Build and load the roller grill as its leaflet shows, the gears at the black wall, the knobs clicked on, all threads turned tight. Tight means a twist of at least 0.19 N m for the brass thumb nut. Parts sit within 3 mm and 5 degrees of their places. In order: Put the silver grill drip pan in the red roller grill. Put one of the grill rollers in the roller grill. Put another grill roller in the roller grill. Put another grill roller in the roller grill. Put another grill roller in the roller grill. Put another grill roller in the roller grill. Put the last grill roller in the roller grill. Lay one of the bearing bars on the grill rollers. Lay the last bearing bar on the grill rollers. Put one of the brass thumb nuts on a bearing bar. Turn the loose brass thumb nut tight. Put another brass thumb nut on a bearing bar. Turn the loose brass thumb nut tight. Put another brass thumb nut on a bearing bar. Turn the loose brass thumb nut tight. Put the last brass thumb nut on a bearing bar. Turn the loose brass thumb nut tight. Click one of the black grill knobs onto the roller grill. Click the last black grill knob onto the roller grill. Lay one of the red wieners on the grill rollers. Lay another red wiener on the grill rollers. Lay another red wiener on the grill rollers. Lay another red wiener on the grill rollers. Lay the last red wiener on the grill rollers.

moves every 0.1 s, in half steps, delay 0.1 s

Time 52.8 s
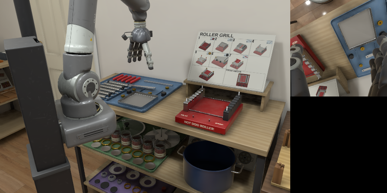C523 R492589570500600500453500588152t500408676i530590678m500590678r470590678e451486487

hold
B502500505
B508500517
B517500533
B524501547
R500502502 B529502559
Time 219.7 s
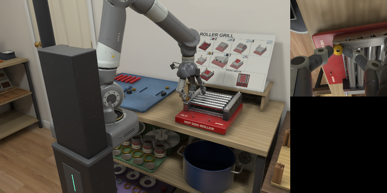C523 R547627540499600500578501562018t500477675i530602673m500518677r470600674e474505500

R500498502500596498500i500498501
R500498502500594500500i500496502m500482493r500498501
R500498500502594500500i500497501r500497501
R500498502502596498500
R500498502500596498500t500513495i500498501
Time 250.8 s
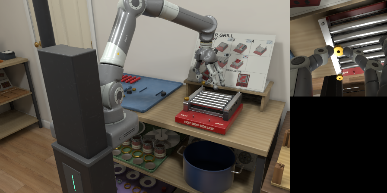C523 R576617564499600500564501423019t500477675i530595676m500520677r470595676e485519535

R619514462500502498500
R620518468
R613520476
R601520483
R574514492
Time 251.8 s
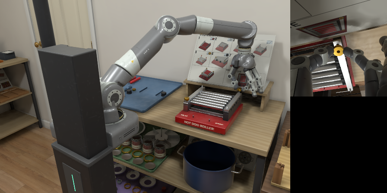C523 R617624553499600500563500422019t500477675i530595676m500520677r470595676e521545536

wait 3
R500498502
hold
R500500500
hold
hold
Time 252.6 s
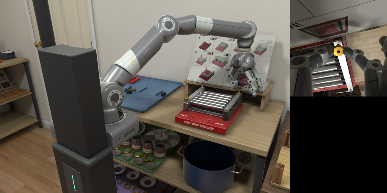C523 R617624554500600500563500422019t500477675i530595676m500520677r470595676e521544536

R500506500
R500514498
R500516498
R500514500
hold
hold
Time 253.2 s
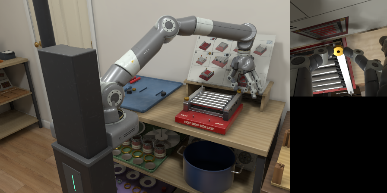C523 R617627554500600500563500422019t500477675i530595676m500519677r470595676e521545537

hold
R500502498t500508498m500488496
Rt500503500m500496499
Rt500499500m500501500
Rt500498500m500502500
Rm500502500
R500500500
R500496500
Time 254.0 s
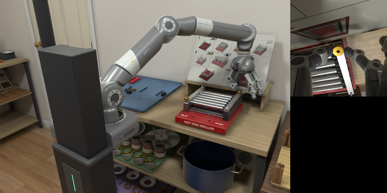C523 R617627554500600500563500422024t500475676i530595676m500522678r470595676e521545537

R500486500t500500499
R500478500500498500500
R500480500503488497500i500502499m500501500r500502499
R500486500507476494500t500499500i500515492m500502500r500514492
R498492498507474494500t500499501i500520489r500520489
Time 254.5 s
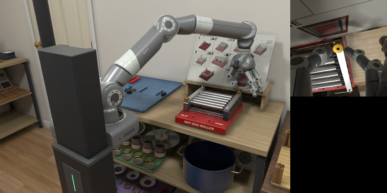C523 R617624554501600501566500425024t500475675i530595676m500522678r470595676e520543536

R498498498505480497500i500520488r500518490
Ri500516489r500513491
R500500500500498500500i500511491r500510492
Rm500501500r500508493
Rr500506495
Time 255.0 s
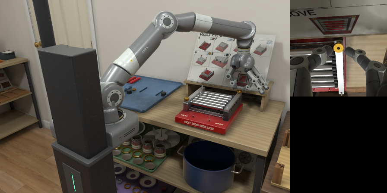C523 R617623554503600505576501435027t500474676i530621661m500524678r470618662e518540533

Ri500502498
hold
Re497502507
R502500498
hold
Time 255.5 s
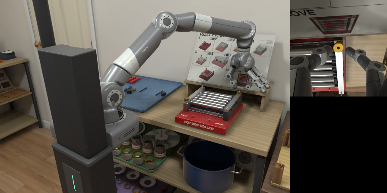C523 R617623553503600505576501435028t500474676i530624657m500525678r470624657e518540534

hold
hold
hold
Rt500508500m500492500
Rt500511500m500489500
Rt500505500m500496500
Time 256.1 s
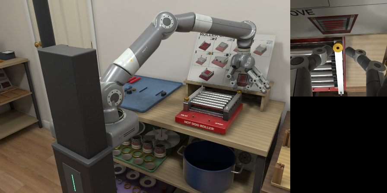C523 R617623553503600505576501435026t500475676i530624657m500524678r470624657e518540534

Rt500504499i500498502m500495499r500498501
Rt500503500i500501500m500497500r500501500
Rt500503499i500499501m500495499r500500501
Rt500507497i500495504m500490496r500496503
Rt500502500i500499500m500499500r500501500
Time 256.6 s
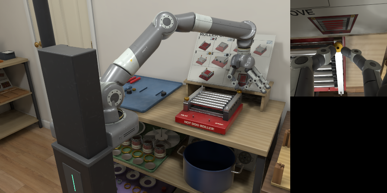C523 R617623553503600505576501435008t500483676i530625657m500514677r470625657e518540534

Rt500502500m500498500r500499500
Rt500504499i500503498m500494498r500501499
Rt500499500i500507494m500500501r500504497
Rt500504499i500504497m500495498r500502498
Rt500498501i500505496m500505502r500505496
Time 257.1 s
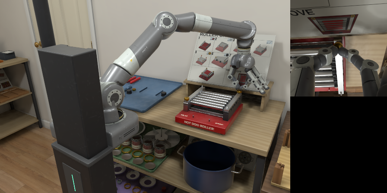C523 R617623553503600505576501435000t500487674i530622660m500509676r470621661e518540534

Rm500504502r500503497
hold
hold
R500510500t500499501r500501499
R500516500500506500500
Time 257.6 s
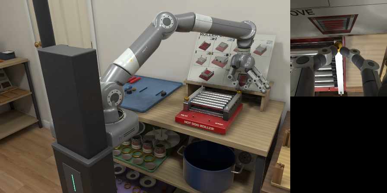C523 R617623553503600505576501435004t500486675i530625657m500512678r470624657e518540534

R498512500502544502500
R498510502503586503500
R498510502503606505500
R498510502504610507500m500501501
R498510502504612507500
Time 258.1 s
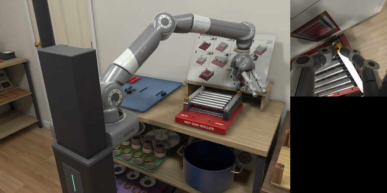C523 R617624553504600505532504405004t500485676i530625657m500512678r470624657e517542538

R497510503504612507500
R497510505504612507500
R497510505504612507500t500499500
R499510506503612505500m500502501e493534536
R499510506503612505500m500503502e495538536
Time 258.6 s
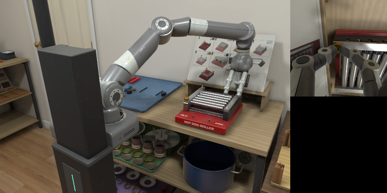C523 R616624553503600505433506426004t500485676i530625657m500512677r470624657e516548546

R499510506503612505500e499538533
R501510506506612507500e500538529
R501506506505592505500
R501500504502550502500t500499501
R500494502500498500500m500502502
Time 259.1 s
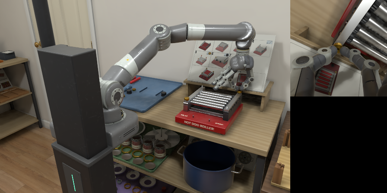C523 R616624553503600505402502518005t500485676i530625657m500513678r470624657e515557553

R500494500498440498500
R502496498497402495500t500501500m500499500
R502498498497390495500m500498499
R500500500497390495500
R502500500497390495500m500499499
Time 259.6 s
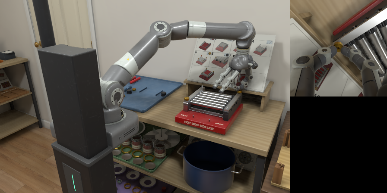C523 R616623554503600505408505462007t500484676i530625657m500514679r470624657e516551549

R500498500497390495500
R502498500497390495500m500499499
R502500500497390495500
R502500500497390495500m500498499
R500498500499390494500
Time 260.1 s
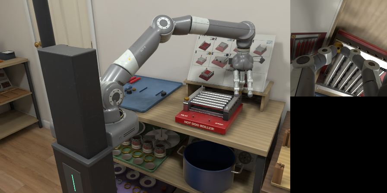C523 R617623553503600505488505401006t500485676i530625657m500514678r470624657e517544541

R500498500499392494500
R500500500497394495500
R500506500497424497500e504496489
R500514500500468498500m500501500
R498514502500522502500
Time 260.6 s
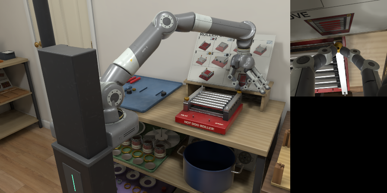C523 R617623553503600505574501433005t500485676i530625657m500512678r470624657e518540534

R497512503503572505500
R498512500503602505500
R496512501504612507500m500502502
R497512503504614507500t500500499m500502503
R497512505504614507500m500503503
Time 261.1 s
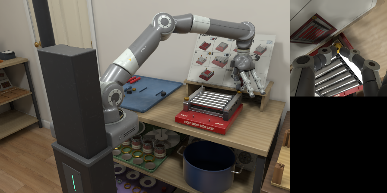C523 R617624553504600505521504402003t500485676i530625657m500511676r470624657e517543539

R495512505506614507500m500504504
R497514507506612507500
R497514507506612507500m500505504
R500514508504614507500
R500514508503614505500t500500501m500506504e498542537
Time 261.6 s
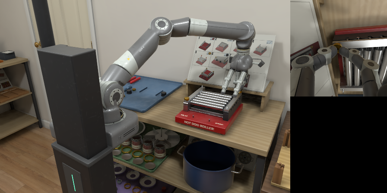C523 R616623552504600505424506435003t500485675i530625657m500511677r470624657e516548546

R500514508503612505500
R500514508505606505500m500506503
R502508508505570503500m500507503
R503500505502522502500
R503500503500464498500
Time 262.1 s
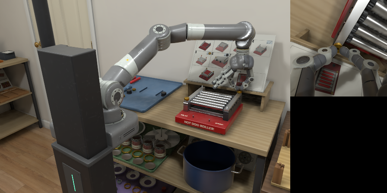C523 R616623553503600505402502522004t500485676i530625657m500512678r470624657e515556553

R500500502497414495500
R498498500497394495500m500499499
R500498498497390495500m500497498
R502500498497390495500m500496498
R500498500497390495500
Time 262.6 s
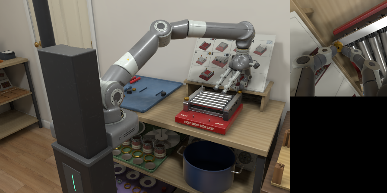C523 R616623553503600505413505451008t500485676i530625657m500516679r470624657e515550548

R502498500497390495500
R502498500497390495500
R502500500497390495500
R500500500497390495500e505484476
R500500500497390495500
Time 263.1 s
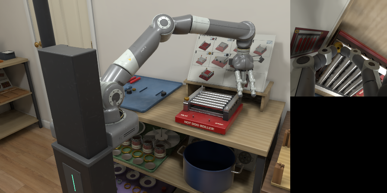C523 R617623553503600505501505400006t500485676i530625657m500514679r470624657e517543540

R500500500497394495500
R502502500499408494500
R500508500500448498500
R500514500500500500500
R498512502501554504500
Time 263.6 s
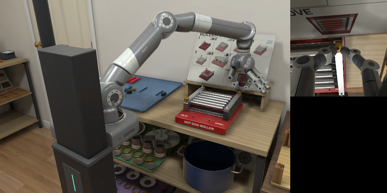C523 R617624553503600505577501436006t500485676i530625657m500514678r470624657e518540534

R498512500503592505500
R498512500504610507500m500499500
R498510502504614507500m500499500
R498510502504614507500t500500499
R497510505503612505500e492526539
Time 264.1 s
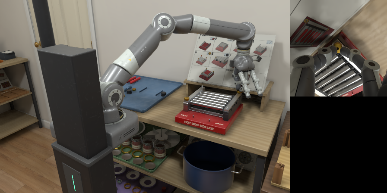C523 R617624553503600505508505400005t500485676i530625657m500513678r470624657e517543539

R497510505503612505500e492530540
R497510507504614507500
R499510506504614507500t500501500m500499500
R499510506503612505500t500504499i500497503m500494498r500497503
R500510508505612505500t500508497i500493506m500488495r500493506
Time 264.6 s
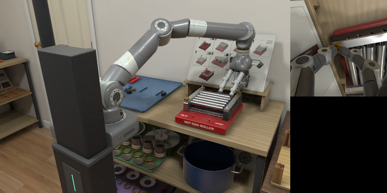C523 R616624553503600505416505445005t500485675i530625657m500513677r470624657e516550548

R502508508505614505500t500510496i500493506m500484494r500493506
R501504506503588505500i500492506r500492506
R503496505502542502500i500492506r500492506
R503492505t500508497i500492506m500485494r500492506
Rt500507497i500492505m500487494r500492505
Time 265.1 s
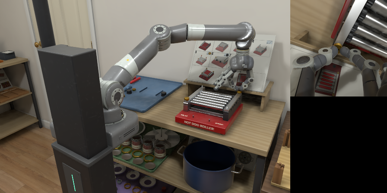C523 R616624553503600505403502524003t500487675i530615665m500513678r470615665e515556553

Rt500505498i500492505m500489495r500492505
Rt500503499i500492505m500492497r500492505
Rt500501499i500493504m500494497r500492505
R501496504500476498500t500500499i500497501m500496498r500496502
R502496502497430497500t500499500i500502498m500497499r500502498
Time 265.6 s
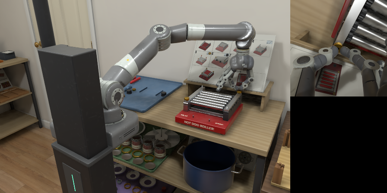C523 R616624553503600505403502524003t500487675i530604672m500513678r470603672e515556553

R504498499497400495500t500499501i500507496m500497499r500507495
R503498497497390495500t500497502i500516489m500500501r500516490
R502498498497390495500i500516489m500499500r500517489
R502498500497390495500i500515489r500514490
R500500498497390495500t500499500i500509493m500498499r500509492e503478477
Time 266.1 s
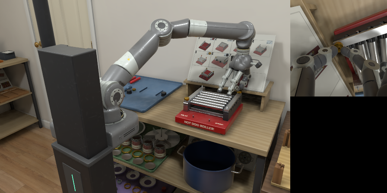C523 R617623554503600505420505440006t500486676i530615664m500515679r470616665e516549547

R500500500499390494500i500505496m500498499
R502500500499390494500r500505496
R502498500497390495500r500503497
R502500502497390495500
R500500502497392495500r500505496
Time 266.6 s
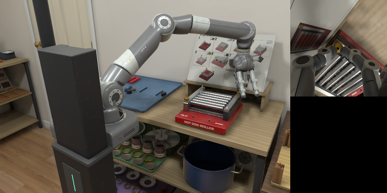C523 R617623553503600505514504401005t500485676i530625657m500513678r470621660e517543539

R500500500497398495500r500505496
R500506502499432496500
R500514500r500503497
R498514500500532502500m500501501
R496514501503582505500
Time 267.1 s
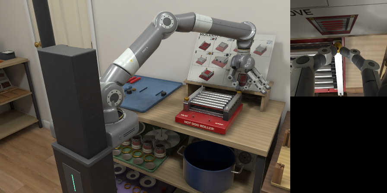C523 R617624553504600505576500435004t500485676i530625657m500512677r470624658e519540533

R497512503504606507500
R497512503504612507500m500503502
R497514505504612507500m500503503e491526537
R495514503506614507500e492528539
R495514505506614507500m500504503
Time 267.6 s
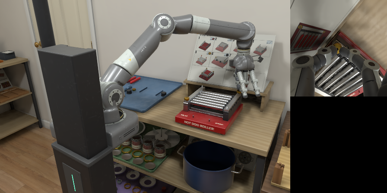C523 R617624553504600504495505400003t500485676i530625657m500511677r470625657e517544540

R497514507506614507500
R498514509504614507500m500505503
R500514508504612507500
R500514508505612505500m500505504
R500514508505612505500
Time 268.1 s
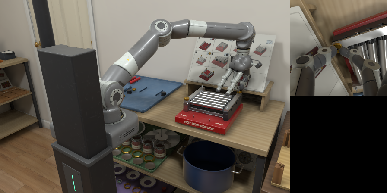C523 R616624553503600505410505456004t500485676i530625657m500512677r470625657e516551548

R502512508503602505500
R503506505501562504500m500505503
R503500505500510500500
R501500504499452496500
R500502502499410494500
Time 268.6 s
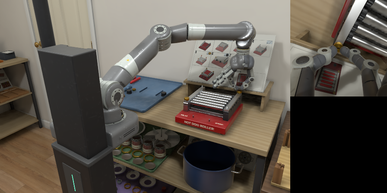C523 R617623553503600505402502521006t500485676i530625657m500514679r470625657e516556552

R500502498497392495500m500502501
R502498498497414495500m500498498
R500498500500460498500m500497498
Rm500497498
hold
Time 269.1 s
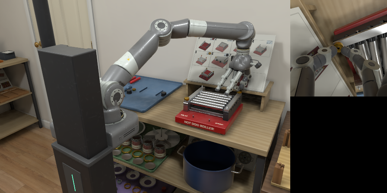C523 R616624553503600505413505450007t500485676i530625657m500514679r470625657e516550547

R500500500500498500500
R500500500500464498500
R502498500497426495500m500498499
R502496498497406495500
R502498500497400495500m500499499
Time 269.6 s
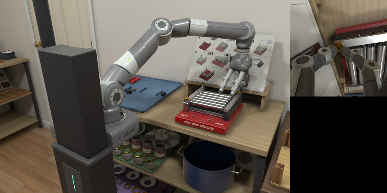C523 R617623553503600505431506428006t500485676i530625657m500514678r470625657e516548545

R502500500497400495500
R500500500497402495500
R500500498497402495500
R500500500497402497500m500500501
R502500500497402495500
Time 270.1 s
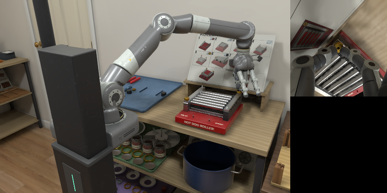C523 R617623553503600505529504404005t500485676i530625657m500513677r470625657e518541536

R502500500497404495500
R500506500497436497500
R500514500
R498512500502532502500
R498510500503580505500
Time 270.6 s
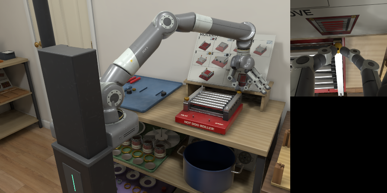C523 R617624553504600505576500435005t500485676i530625657m500513678r470625657e519540533

R498510500504606507500
R498510500504612507500m500501500
R496510501504614507500e491524537
R497510503504614507500
R497508505503612505500
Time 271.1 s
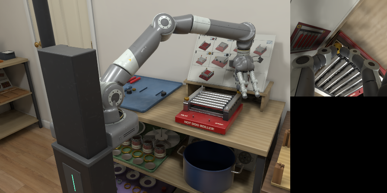C523 R617624553504600505495505400004t500485676i530625657m500512677r470625657e517544540

R499508504503612505500
R499508504504614507500t500500501m500501502
R499508504504614507500m500501502
R499508506503612505500
R501510506503612505500
